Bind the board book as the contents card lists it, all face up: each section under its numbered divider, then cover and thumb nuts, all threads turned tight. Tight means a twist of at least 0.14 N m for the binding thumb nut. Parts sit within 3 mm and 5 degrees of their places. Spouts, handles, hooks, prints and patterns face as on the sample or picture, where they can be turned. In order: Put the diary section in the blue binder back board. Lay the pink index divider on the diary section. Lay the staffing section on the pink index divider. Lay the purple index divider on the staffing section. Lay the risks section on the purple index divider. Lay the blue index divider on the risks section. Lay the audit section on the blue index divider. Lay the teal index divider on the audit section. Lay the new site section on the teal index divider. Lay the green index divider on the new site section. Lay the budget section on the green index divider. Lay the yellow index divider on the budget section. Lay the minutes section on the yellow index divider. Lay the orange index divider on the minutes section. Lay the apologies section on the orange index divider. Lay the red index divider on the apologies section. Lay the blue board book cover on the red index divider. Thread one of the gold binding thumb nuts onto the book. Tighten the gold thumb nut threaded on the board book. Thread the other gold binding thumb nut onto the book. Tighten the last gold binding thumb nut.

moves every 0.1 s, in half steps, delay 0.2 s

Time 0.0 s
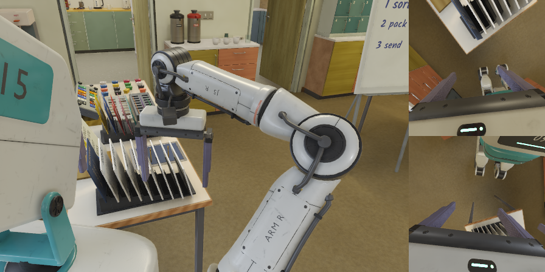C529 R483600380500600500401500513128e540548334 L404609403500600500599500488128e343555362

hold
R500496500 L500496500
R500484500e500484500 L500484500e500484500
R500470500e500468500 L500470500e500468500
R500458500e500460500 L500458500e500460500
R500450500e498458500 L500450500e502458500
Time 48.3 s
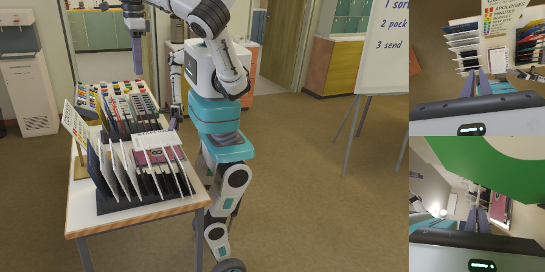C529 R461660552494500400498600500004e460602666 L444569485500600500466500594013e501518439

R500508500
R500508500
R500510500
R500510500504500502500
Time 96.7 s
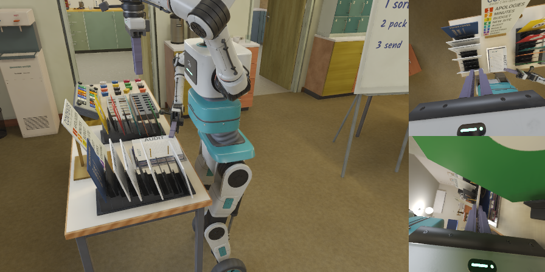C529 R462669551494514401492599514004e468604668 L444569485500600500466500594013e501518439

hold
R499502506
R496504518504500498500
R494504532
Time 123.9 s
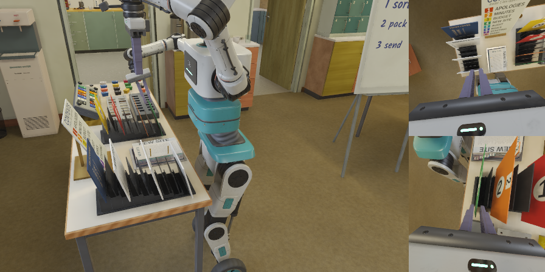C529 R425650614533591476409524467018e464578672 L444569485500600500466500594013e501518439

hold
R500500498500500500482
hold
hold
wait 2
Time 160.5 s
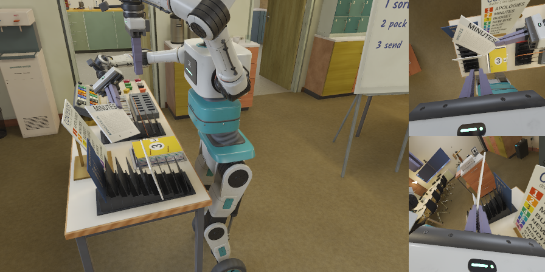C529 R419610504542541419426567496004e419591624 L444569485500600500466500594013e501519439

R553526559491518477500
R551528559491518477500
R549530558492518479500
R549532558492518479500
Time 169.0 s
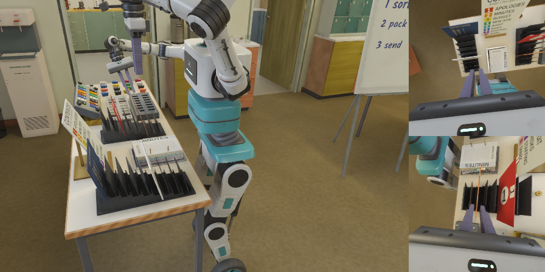C529 R406633603535590473408526470018e445589660 L444569485500600500466500594013e501518439

R511550505
R510536503
R506520501
hold
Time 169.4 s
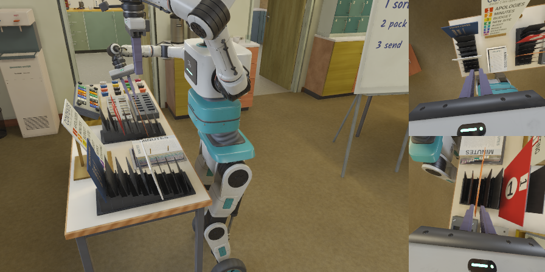C529 R407642607533591476409525467018e448590663 L444569485500600500466500594013e501518439

hold
hold
R500500500500500500482
hold
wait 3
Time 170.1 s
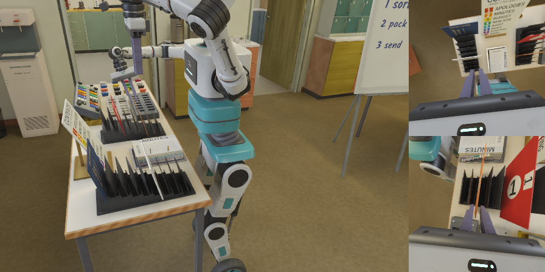C529 R408646607533591476409524467018e449590663 L444569485500600500466500594013e501518439

hold
R496492500
R494480499
R492460497
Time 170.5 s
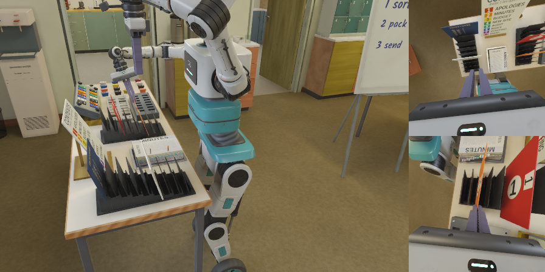C529 R408646607533591476409525467002e449590663 L444569485500600500466500594013e501518439

R489440495498502498500
R491424495495510493500
R496412498492518485500e483476492
R505420495490522479500e490474497
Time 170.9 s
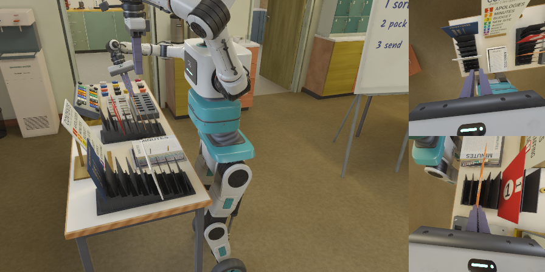C529 R406637607534591476409525467002e446589662 L444569485500600500466500594013e501518439

R512440483488524478500
R526470469489526476500
R538496454489526476500
R547518441489524476500
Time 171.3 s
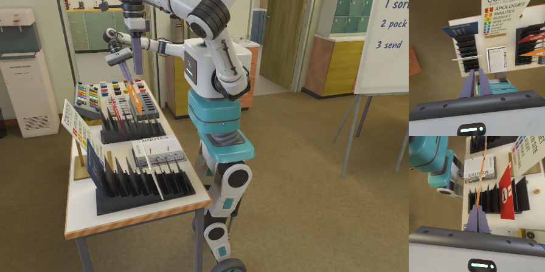C529 R407621604541584463409535480002e444585661 L444569485500600500466500594013e501519439

R555532432489524476500
R559540429487524476500
R559540431487526476500
R554534434489526474500
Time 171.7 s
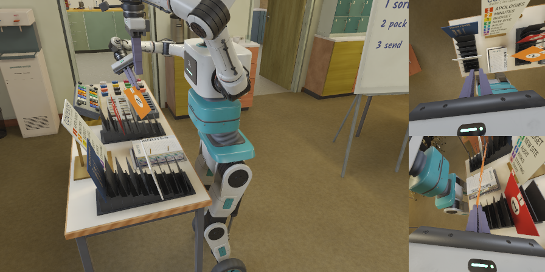C529 R418624590547570446415552495002e450586664 L444569485500600500466500594013e501518439

R552528438487524474500
R549524441487524476500
R547522445489524476500
R545520445487522476500
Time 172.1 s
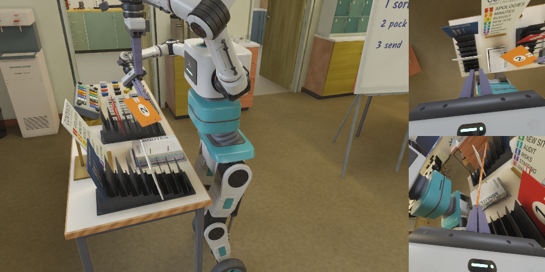C529 R431632575547555431427568504002e456586668 L444569485500600500466500594013e501518439

R543520447487522474500
R542522449489524474500
R544522451489524476500
R546522455489524476500
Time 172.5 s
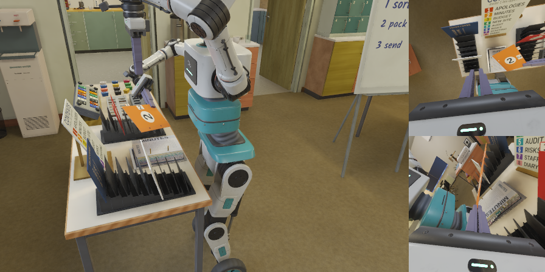C529 R439636565544541420441580509002e460586670 L444569485500600500466500594013e501518439

R545520461489524476500
R544520469489524474500
R543520477489524474500
R540520485489524476500
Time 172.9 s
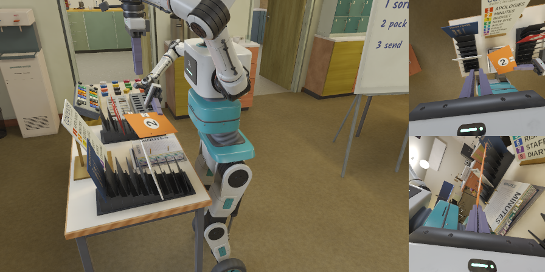C529 R451641553532524409461592511002e462587671 L444569485500600500466500594013e501518439

R535524492489524476500
R529532497489524476500
R520544502491524477500
R512550503490522479500
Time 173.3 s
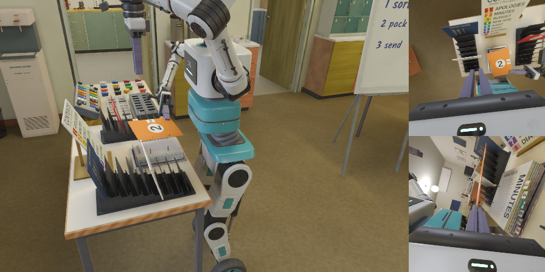C529 R459646551518511402482598508002e465590671 L444569485500600500466500594013e501518439

R503550504492518483500
R502544504495512489500
R500532502497506494500
R500518500
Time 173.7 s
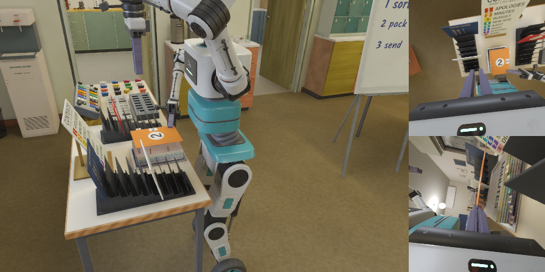C529 R461657551503503400497600503002e468599670 L444569485500600500466500594013e501519439

R500508500
hold
hold
hold
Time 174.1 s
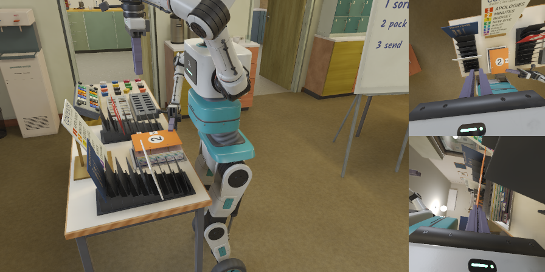C529 R461660552501501400499600501002e469604669 L444569485500600500466500594013e501519439

R500502502
R500504502
R500506502
R500506500
R500506500
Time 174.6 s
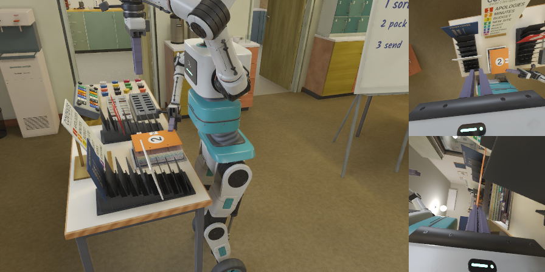C529 R461661552501502400499600502002e469604669 L444569485500600500466500594013e501518439

R500506500
R500508500
R500510500502502502500
R502506500509502505500
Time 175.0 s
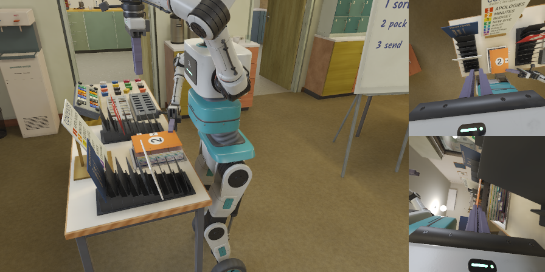C529 R461662552501502400499600502002e469605668 L444569485500600500466500594013e501518439

R502500500517500506500
R500498498517500506500
R500500498513500506500
R500500500508500503500
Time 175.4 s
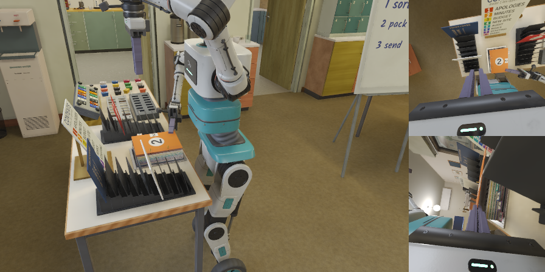C529 R461664552501510401496599510002e469602669 L444569485500600500466500594013e501518439

hold
hold
R500500500500500500517
hold
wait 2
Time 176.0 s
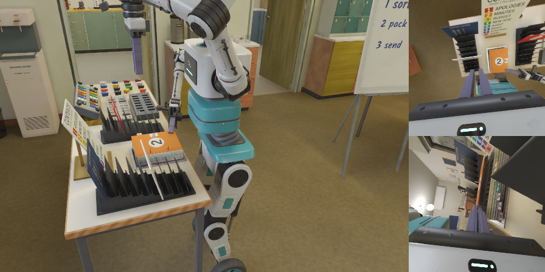C529 R461664552500515401494599515002e469599670 L444569485500600500466500594013e501518439

hold
hold
R500500502
R498500514
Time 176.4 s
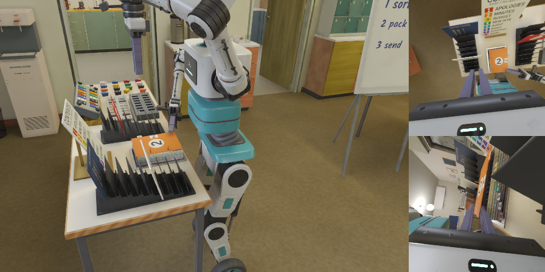C529 R461664552500515401494599515019e469599670 L444569485500600500466500594013e501518439

R495500528
R493500537
R493500543
R496498536500498502500
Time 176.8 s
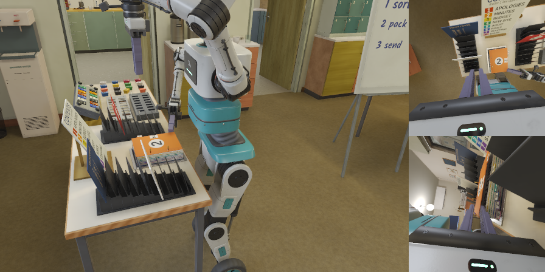C529 R461663556500515401494599515019e469597671 L444569485500600500466500594013e501518439

R499494524502494504500
R504484500503490508500
R509474477506484515500
R513470459508476519500
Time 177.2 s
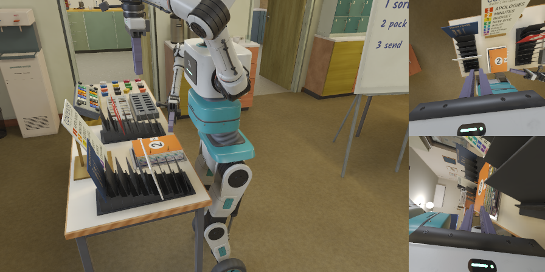C529 R460663563503517401491598516019e468591672 L444569485500600500466500594013e501519439

R514466449510472521500
R509466445509472523500
R503468444509474523500
R497470445509474523500
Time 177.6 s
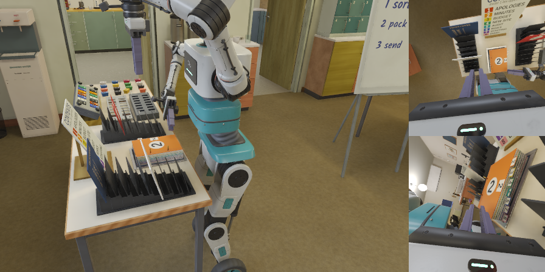C529 R463655553518524405473594519019e467589672 L444569485500600500466500594013e501518439

R490470446509474523500
R482474447509474523500e442526465
R478476447509472523500e431526455
R476476447511474524500
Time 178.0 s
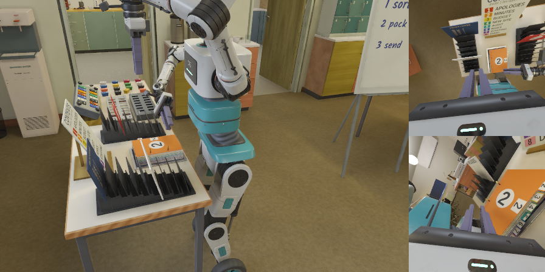C529 R462649542530534411455587518019e460595668 L444569485500600500466500594013e501518439

R476476447511474524500
R476476445509474523500
R477476443509474523500
R476476445511474524500
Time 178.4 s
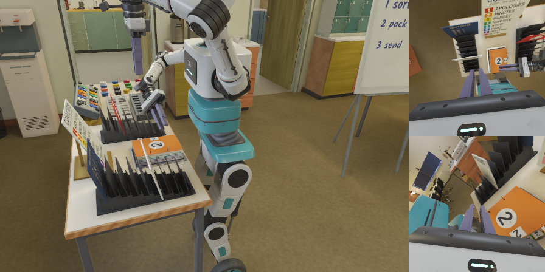C529 R456643529541548423434574512019e444600656 L444569485500600499466500594013e501518439

R476476445511476524500
R476476445509476523500
R474476445509474525500
R474478445509474525500
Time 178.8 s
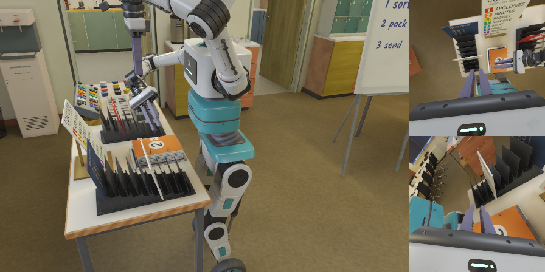C529 R451638516546562436421561503019e427600637 L444569485500600499466500594013e501518439

R474480445509474523500
R475482443509474523500
R477486443509474523500
R479490443509476523500
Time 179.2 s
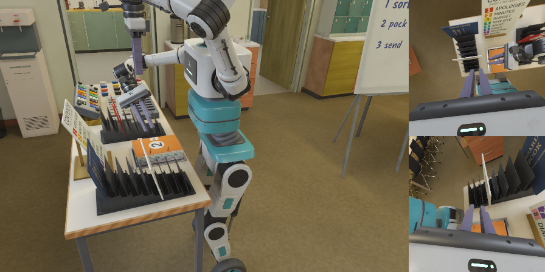C529 R445633503545575451412546489019e417594614 L444569485500600499466500594013e501518439

R481494443509476523500
R484500450508478521500
R489506458506482519500
R495516473503488512500
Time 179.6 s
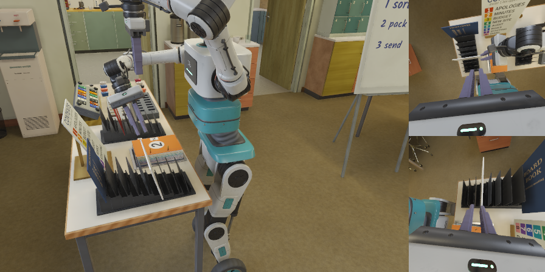C529 R441631491539585466409531474019e415585591 L444569485500600499466500594013e501518439

R500530486501494508500
R506544497502498504500
R512550501
R512542503
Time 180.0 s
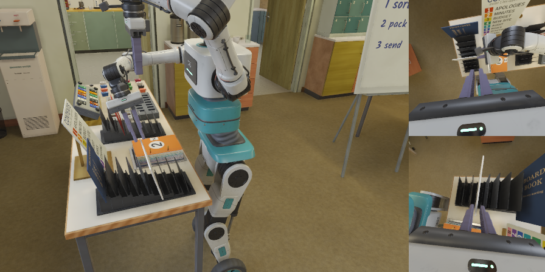C529 R440635486535589471409525467019e417583580 L444569485500600500466500594013e501518439

R506526503
R502512502
R500504500
hold
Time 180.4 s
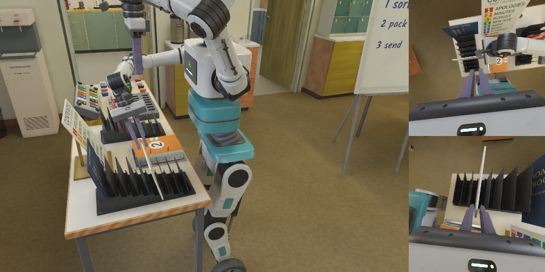C529 R442644486534589471409524467019e417587581 L444569485500600500466500594013e501518439

hold
R500500500500500500482
hold
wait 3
R498500500
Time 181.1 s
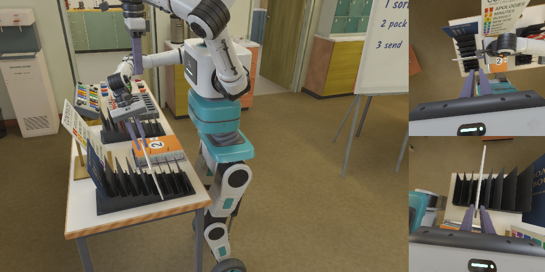C529 R442644486534589471409524467008e417588581 L444569485500600500466500594013e501518439

R498498500
R496486500
R492470497
R488450497498500498500
R486436498497502496500
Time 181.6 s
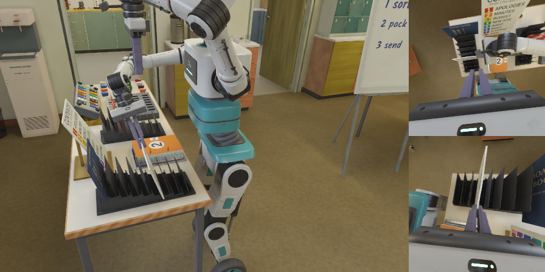C529 R442643486534589471409524467004e417587581 L444569485500600500466500594013e501518439

R485432504492508487500
R485434508487514478500
R486444514485516474500
R492456519485518474500
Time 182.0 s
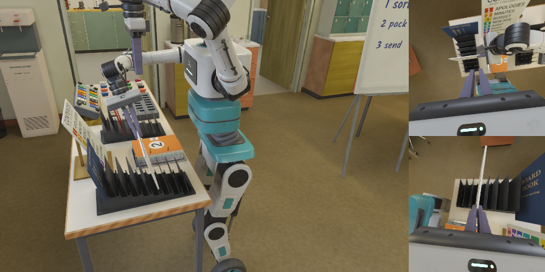C529 R439630486538587467409528469004e416583583 L444569485500600500466500594013e501518439

R501474524487520474500
R509490529487522474500
R514502532489524474500
R520512537489524474500
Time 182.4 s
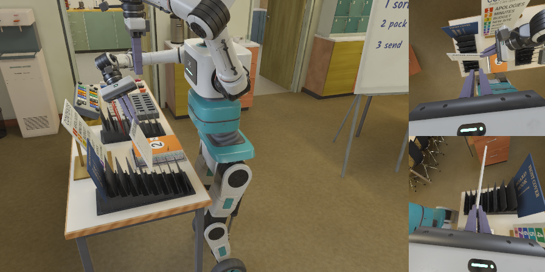C529 R437620490548574452412542478004e415587595 L444569485500600500466500594013e501518439

R525520541489522474500
R527522544491524475500e530540588
R527522544491524475500e536532589
R527522546491522475500
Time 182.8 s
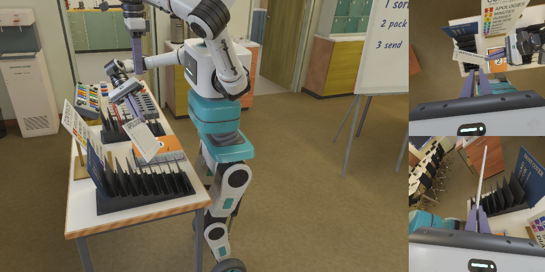C529 R441622498550559436419557489004e418598614 L444569485500600500466500594013e501518439

R525522547491522475500
R524522549491524475500
R524524549491524475500
R524524551491524475500
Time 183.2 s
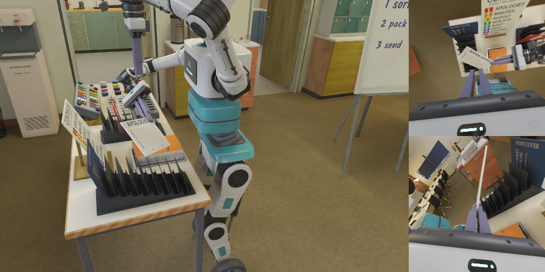C529 R446627507547546425429570498004e428605634 L444569485500600500466500594013e501518439

R524526551491524475500
R522528551491522477500
R520530553489522476500
R520532553489524474500
